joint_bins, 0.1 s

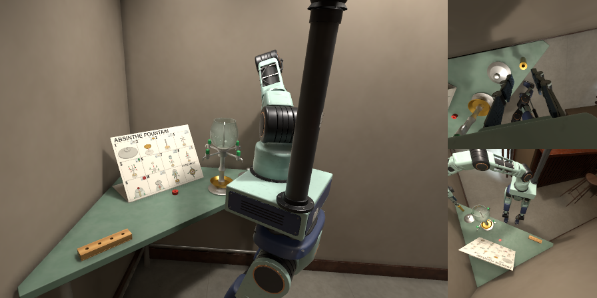R joints 55 61 -25 65 25 60 -26, 272 -587 182, 0 1 -100, -82 -57 -1, 48. Torso joints 410. Base. Camera -226 706 658, 50 -80 -35, -84 -54 5

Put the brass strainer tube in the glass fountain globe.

130 132 129 124 128 128 129 89 128 128 128 128
